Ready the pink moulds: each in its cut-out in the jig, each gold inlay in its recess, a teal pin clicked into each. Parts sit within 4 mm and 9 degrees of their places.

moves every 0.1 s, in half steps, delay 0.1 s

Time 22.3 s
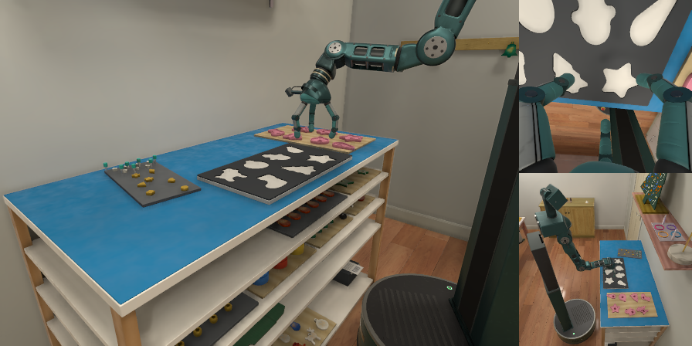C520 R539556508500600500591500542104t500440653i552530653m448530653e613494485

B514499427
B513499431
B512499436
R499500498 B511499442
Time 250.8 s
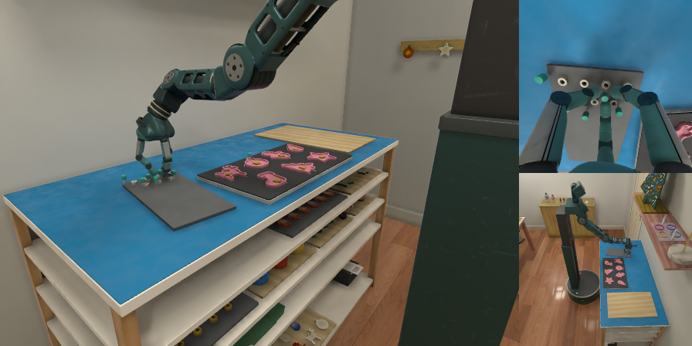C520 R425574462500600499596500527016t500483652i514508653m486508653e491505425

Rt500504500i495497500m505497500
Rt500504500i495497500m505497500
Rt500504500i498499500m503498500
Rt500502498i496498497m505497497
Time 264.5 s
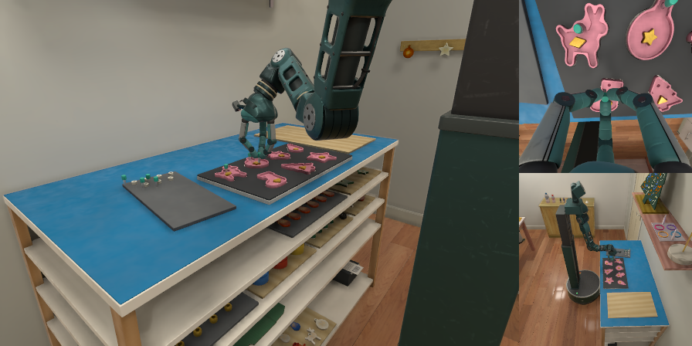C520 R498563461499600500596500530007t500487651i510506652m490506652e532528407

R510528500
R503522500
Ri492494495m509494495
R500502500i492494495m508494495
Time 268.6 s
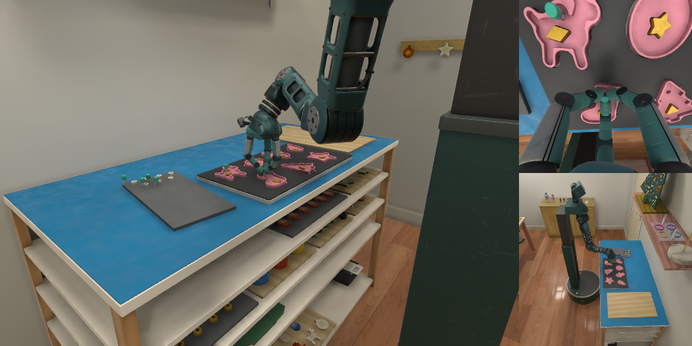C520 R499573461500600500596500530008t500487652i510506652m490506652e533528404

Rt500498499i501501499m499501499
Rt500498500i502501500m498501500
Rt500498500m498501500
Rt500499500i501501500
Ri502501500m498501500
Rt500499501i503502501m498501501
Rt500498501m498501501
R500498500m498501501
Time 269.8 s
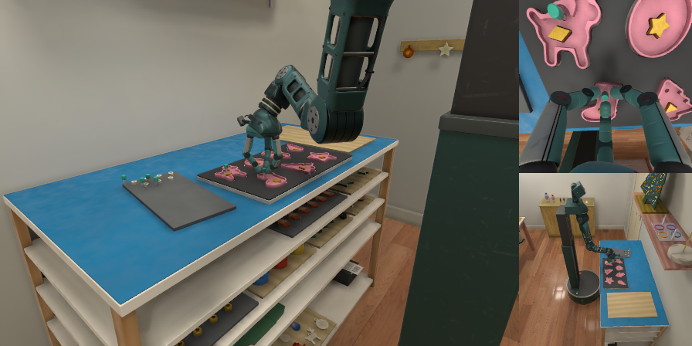C520 R499571461500600500596500530019t500482652i515509652m485509652e533528404

R489452499
R465456494500494500500
R439470489500488500500
R409486484500484500500
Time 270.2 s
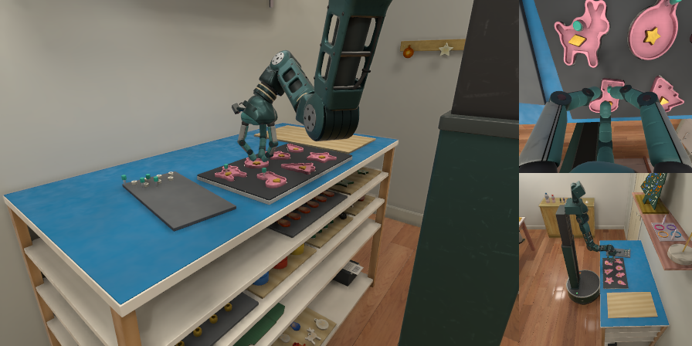C520 R492562460500600500594500534019t500482652i515509652m485509652e530527408

R389496480498482501500
R377500479498480501500
R373500477500478500500
R372500478501476502500
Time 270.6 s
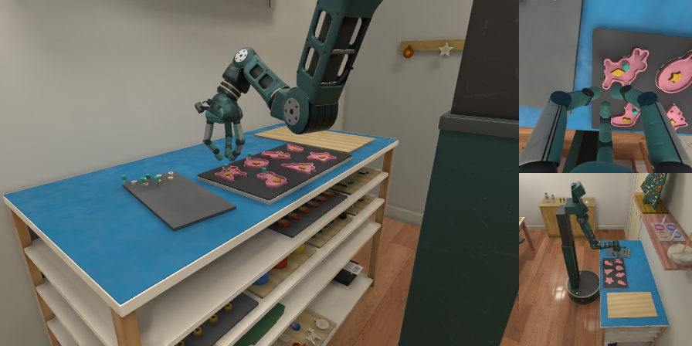C520 R467562456501600500588499547019t500482652i515509652m485509652e518524413

R372500478500478503500
R374500478500478503500
R377500479501478502500
R394502481501482502500
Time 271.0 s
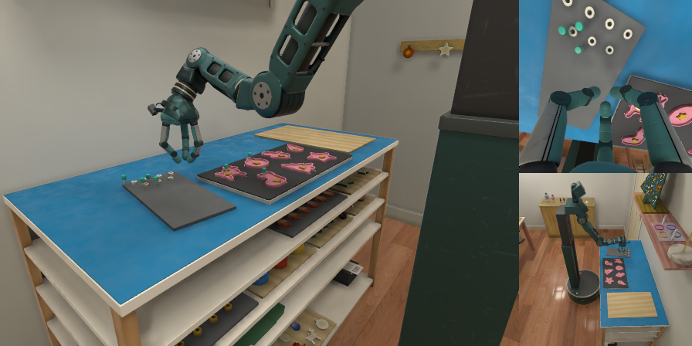C520 R439562451501600500579499562019t500482652i515509652m485509652e501515418

R416508486500486503500
R448522492500490503500
R474532495
R492532499
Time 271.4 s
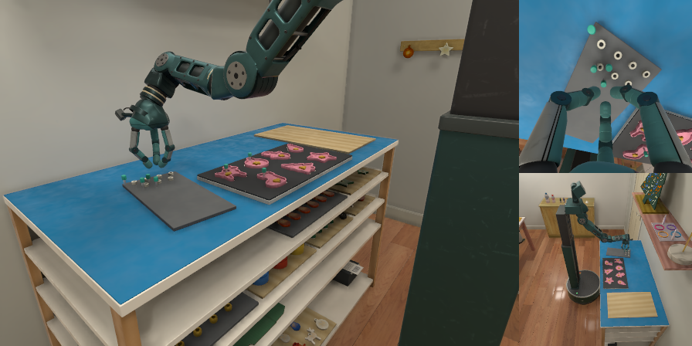C520 R426566448501600500574500567019t500482652i515509652m485509652e492508420

R497522502
R501512502
hold
hold
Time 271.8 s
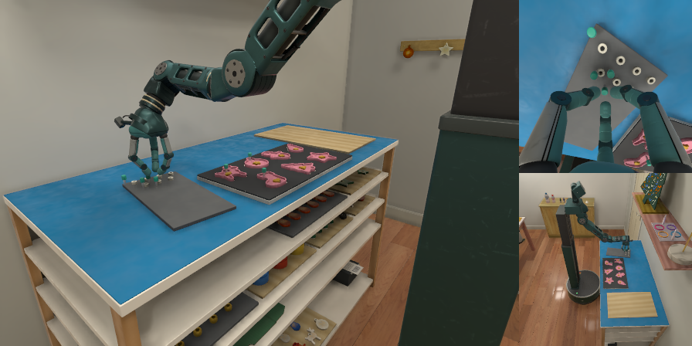C520 R426569449500600500574500567019t500482652i515509652m485509652e492508420

hold
R500500500
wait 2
R500510500
R500520497
R500524497
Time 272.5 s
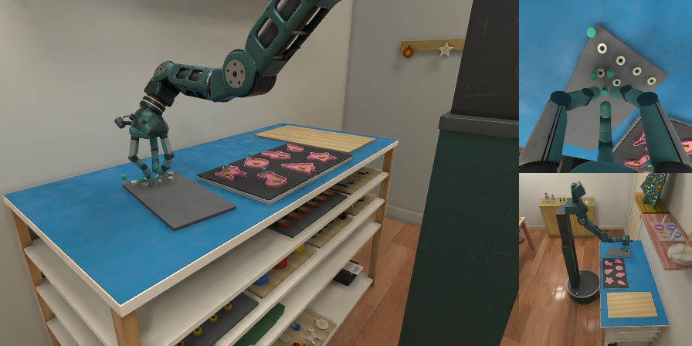C520 R426571449500600500574500567019t500482652i515509652m485509652e492508420

R502522499
R500512500
hold
R500500500
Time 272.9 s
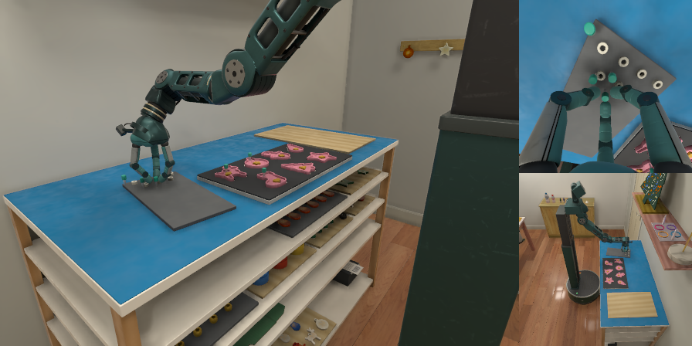C520 R426574448500600500574500567019t500482652i515509652m485509652e491507421

Rt500502500i498499500m502499500
Rt500504500i496498500m504498500
Rt500504500
Rt500504500i496498500m504498500
Rt500504500i496498500m504498500
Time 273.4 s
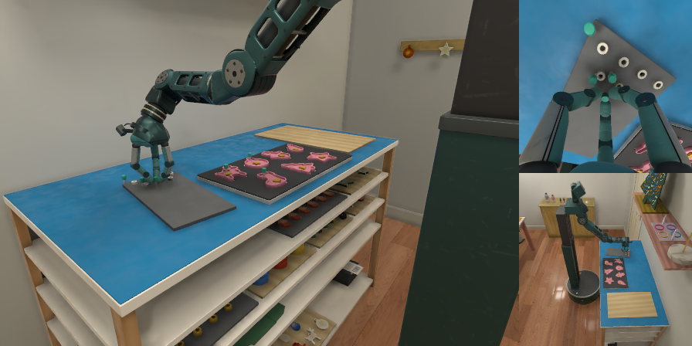C520 R426574448500600500574500567012t500486652i512507652m488507652e491507420

Rt500504500i496498500m504497500
Rt500502499i497498498m503498498
Rt500504497i493496495m507496495
Rt500508495i489494492m511494492
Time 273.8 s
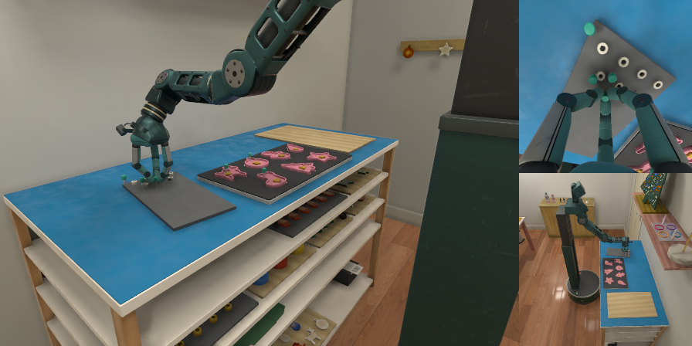C520 R426574448500600500574500567009t500487653i511506653m489506653e491507420

Ri490494494
Rm510494494
hold
hold
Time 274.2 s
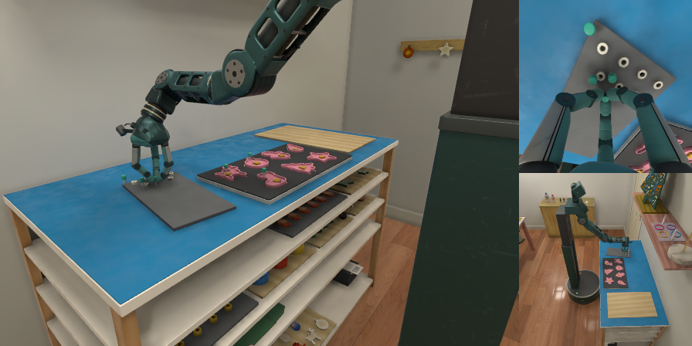C520 R426574448500600500574500567007t500488652i510506652m490506652e491507420

R500490500
R500478500
R500460500
R504448502
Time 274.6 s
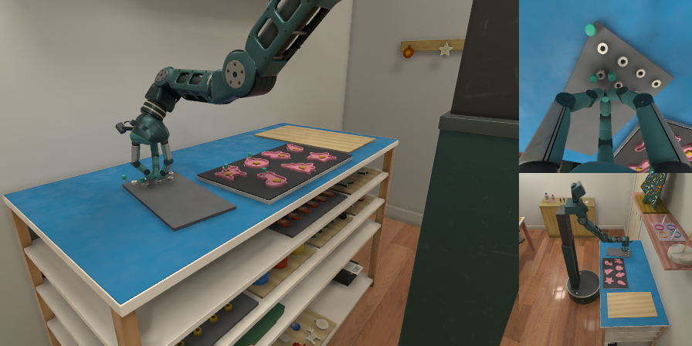C520 R426571448500600500574500567007t500488652i510506652m490506652e492508420

R518452507499502498500
R535464513499508498500
R561482524500514500500
R588494533500520500500
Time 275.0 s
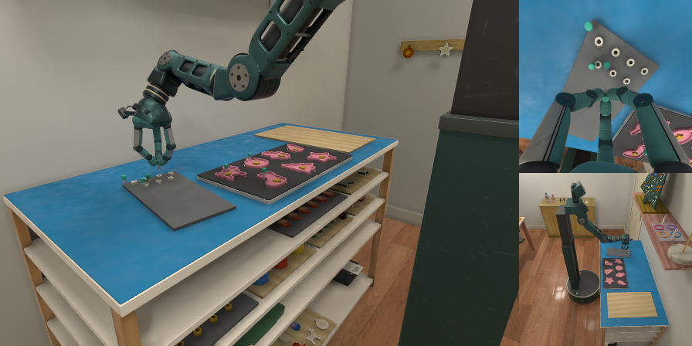C520 R431562450500600500577500564007t500488652i510506652m490506652e498512420

R609500540500524500500
R617500544500526500500
R620500544499526498500
R621500545500526497500
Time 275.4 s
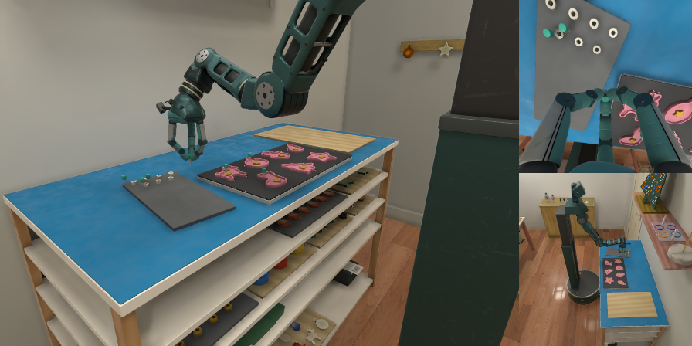C520 R455562459499600500587501550007t500488652i510506652m490506652e513520418

R621502545500528497500
R623502544499528498500
R623500544499528498500
R621500545500526497500
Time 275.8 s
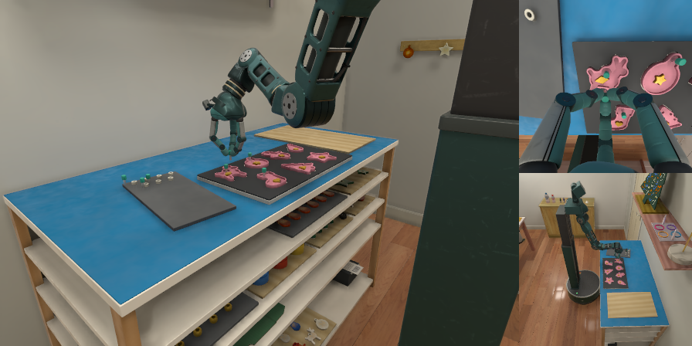C520 R482562468499600499595501531007t500488652i510506652m490506652e526524416

R621502545500526497500
R618502545502526499500
R603502539502524499500
R583504532500520497500
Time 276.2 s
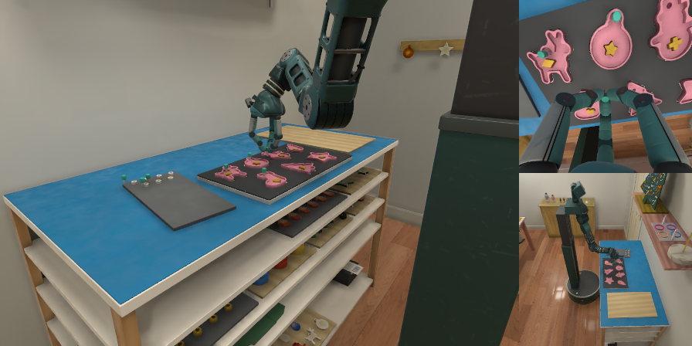C520 R508562478499600500599501511007t500488652i510506652m490506652e535524418

R554514521500512497500
R530526512502506499500
R511528504
R503522500
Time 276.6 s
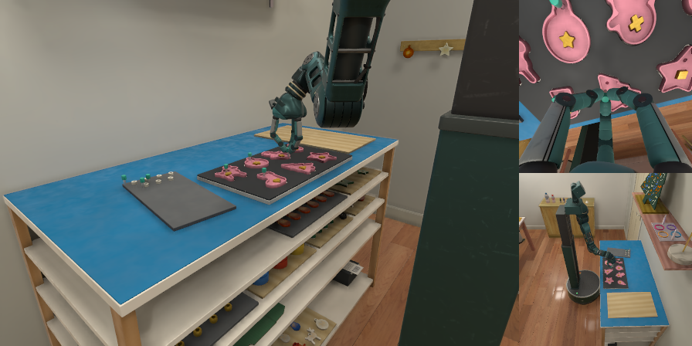C520 R518566482500600500600500503007t500488652i510506652m490506652e537524418

R500512500
R500504500500500500500
hold
hold
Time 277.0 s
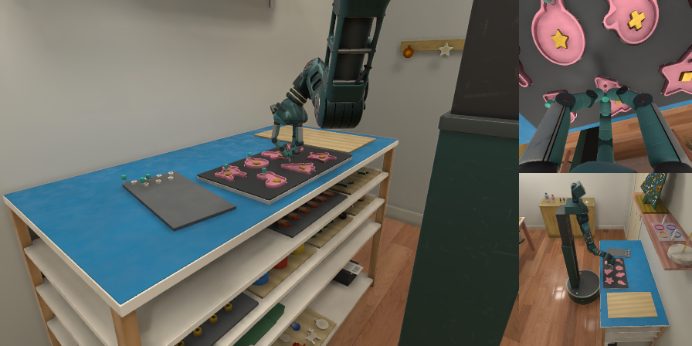C520 R519568482500600500600500503007t500488652i510506652m490506652e537524418

hold
hold
Rm509494495
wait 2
R500506500t500512494i486491491m514491491
R499514498t500514492i483489488m517490489
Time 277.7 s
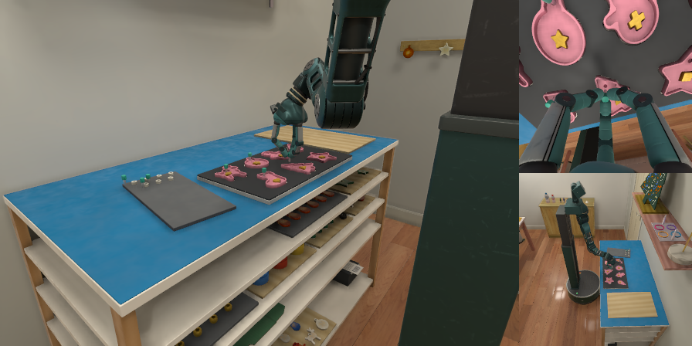C520 R519568482500600500600500503007t500488652i510506652m490506652e537524418

R499518498
R500518500i483489489m517490489
R500512500
R500508500
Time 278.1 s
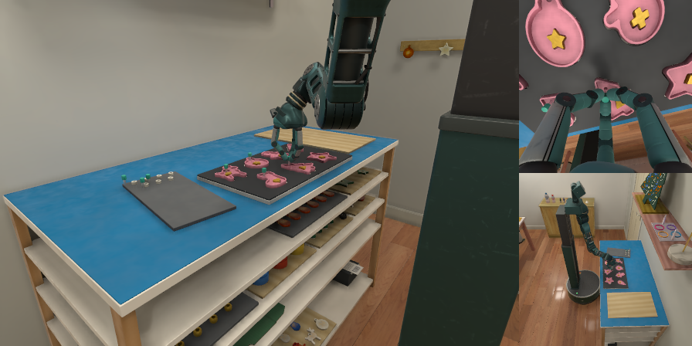C520 R518572482500600500600500503006t500489651i510506651m490506652e537524417

R500506500
R500504500
R500506500
R500508500
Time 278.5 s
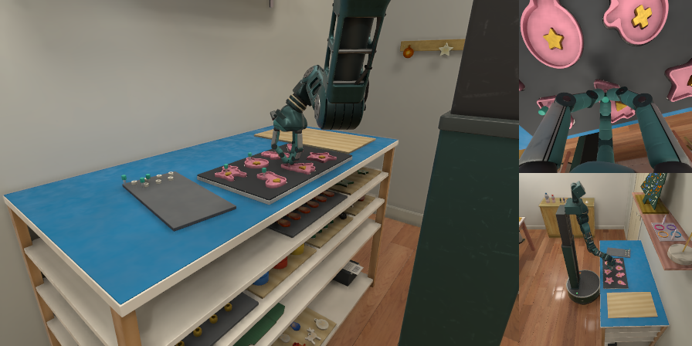C520 R518573482500600500600500503006t500489651i510505651m490506652e537524417

R500510500
R500514500
R499516498
R499518498
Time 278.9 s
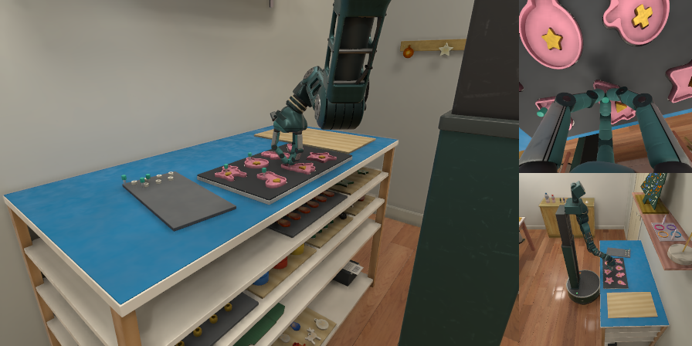C520 R518574482500600501600500503006t500489651i509505651m490506651e537524417

hold
hold
R500510500
R500502500
R500500500
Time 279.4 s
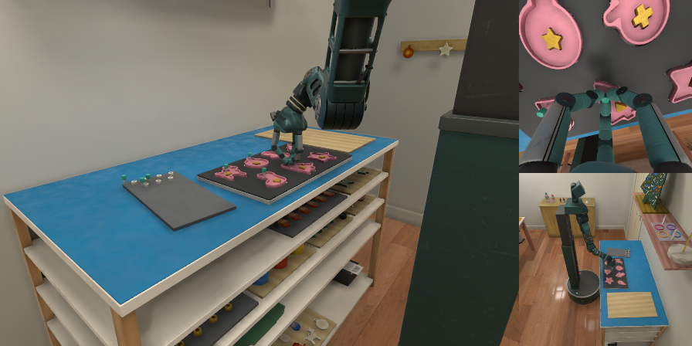C520 R519574482500600501600500503006t500489651i509505651m490506651e537525417

R499498498
Rt500513493m518490488
hold
hold
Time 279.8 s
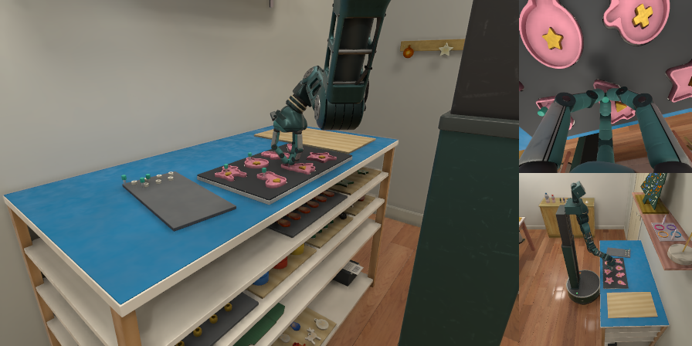C520 R518573482500600500600500503006t500489651i510506651m490506651e537525417

hold
R498502501t500510495i486492492m514492492
Rt500503499i495497498m505497498
Rt500499500i501500500m499500500
Rt500499500i501501500
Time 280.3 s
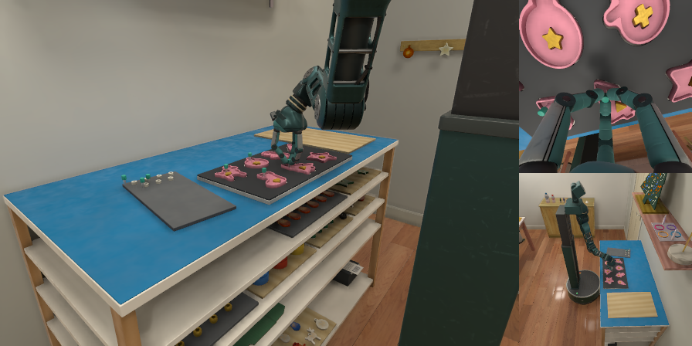C520 R518573482500600500600500503008t500488652i510506652m489506652e537525417

Rt500498499i502501499m499501499
R500502500t500498500m498501500
Rt500497500i502501500
Rt500499500m498501500
Rt500499500i502501501
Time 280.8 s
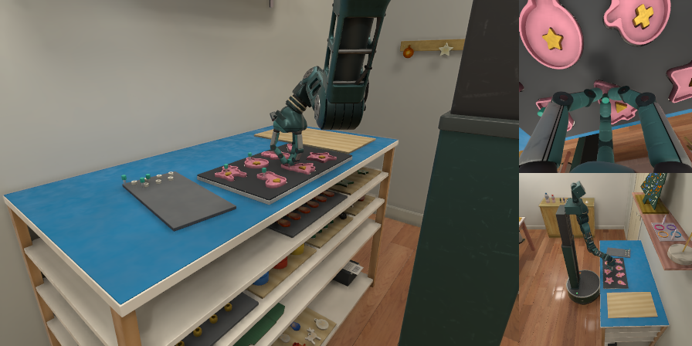C520 R518574482500600500600500503014t500485651i513508652m486508652e537525417

Rt500498501i503501501m498501500
hold
R500498500t500498501
R500496500
R500488500t500499500
R500478500
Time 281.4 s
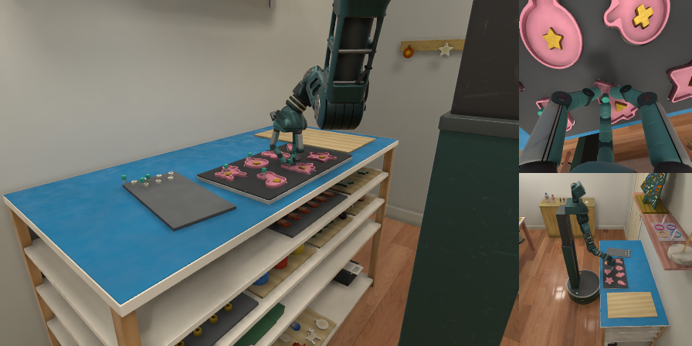C520 R518573482500600500600500503018t500483652i515509652m485509652e537524417

R496462498
R488452497
R465458491
R441470482499498498500
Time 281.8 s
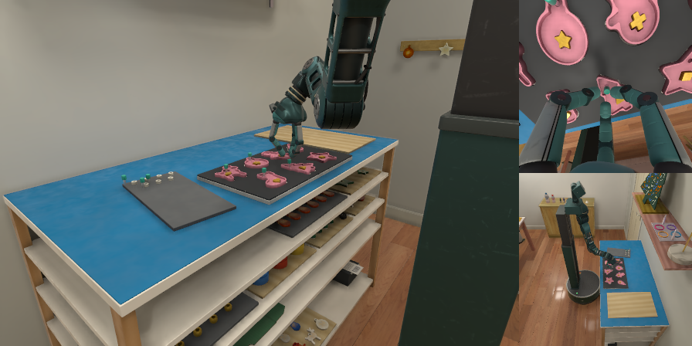C520 R516564481500600500600500503019t500482652i515509652m485509652e536524418

R412486474499496498500
R390496469498494501500
R379500465498494501500
R375500463501494502500
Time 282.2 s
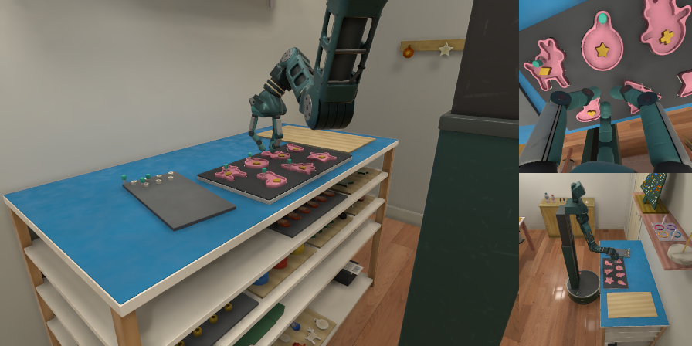C520 R496562475500600499600500506019t500482652i515509652m485509652e529524416

R375500463501494502500
R376500464
R375500465500496503500
R373500464500494503500
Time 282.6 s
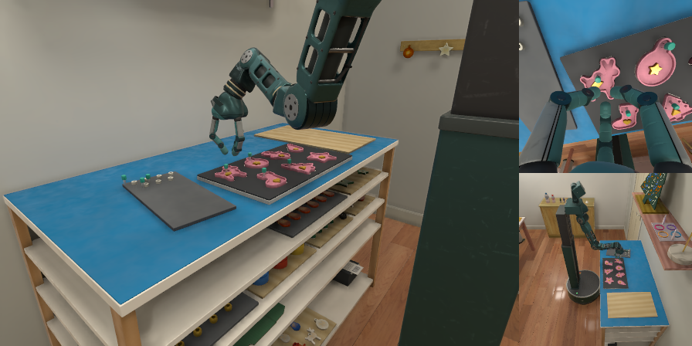C520 R469562468501600500600499510019t500482652i515509652m485509652e518522416

R376500464500494500500
R376500464501494502500
R376498464500494503500
R380498466500494503500
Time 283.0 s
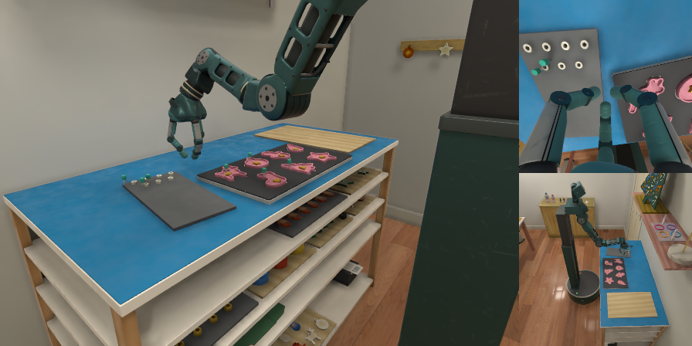C520 R442562460501600500599499514019t500482652i515509652m485509652e503516418

R397502471501496502500
R419508477501496502500
R449522486
R475532494
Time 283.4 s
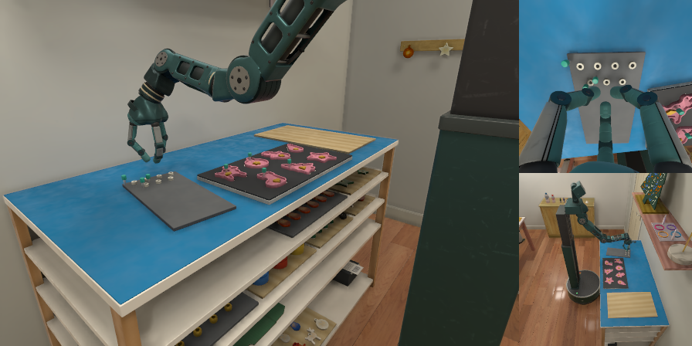C520 R421563454501600500598499518019t500482652i515509652m485509652e491508419

R492532499
R498522501
R500512500
hold
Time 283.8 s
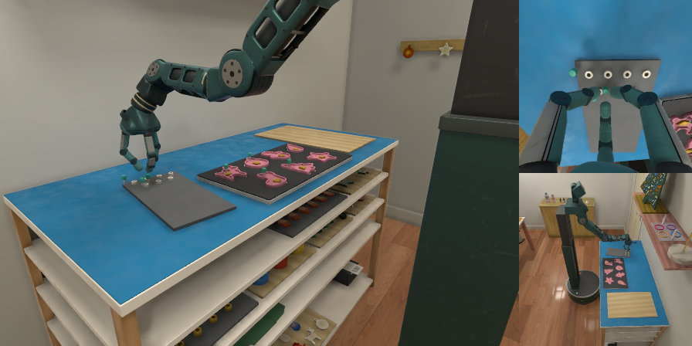C520 R419569453500600500598500518019t500482652i515509652m485509652e490507419

hold
hold
hold
R503510500
R504520499
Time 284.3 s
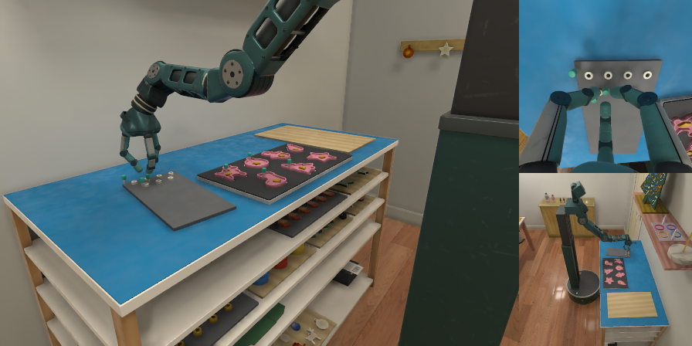C520 R419569453500600500598500518019t500482652i515509652m485509652e490508419

R504524499
R500520500
R500512500
R500504500
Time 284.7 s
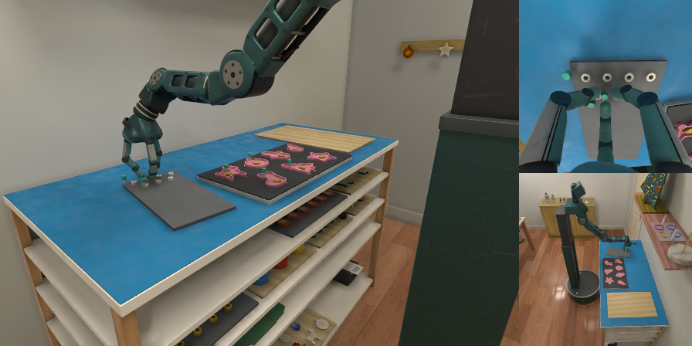C520 R419574453500600500598500518019t500482652i515509652m485509652e490508419

hold
Rt500502500i498499500m501499500
Rt500504500i496498500m503498500
hold
Rt500504500i496497500m503498500
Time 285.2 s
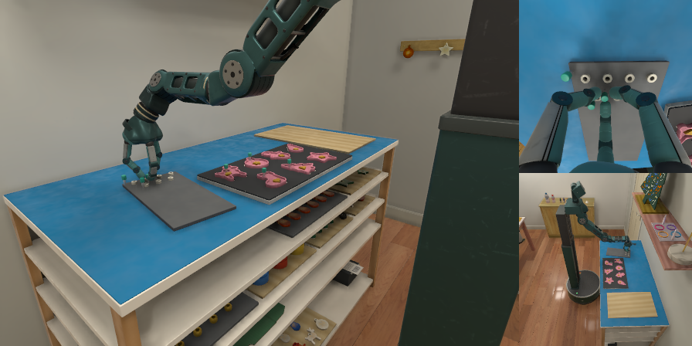C520 R419574453500600500598500518013t500485652i512507653m487508652e490508419

Rt500504500i496497500m503498500
Rt500504500i496497500m503498500
Rt500501500i498499499m501500500
Rt500503498i494497496m505497497
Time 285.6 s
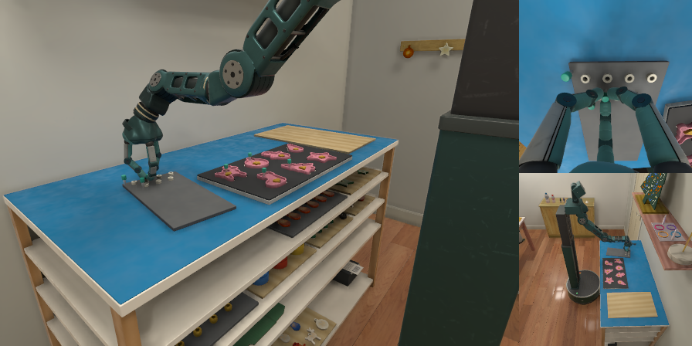C520 R419574453500600500598500518009t500487653i510506653m488507653e490508419

Rt500506496i490494493m509495494
Rt500508495i489494493m511494493
Rm510494494
hold
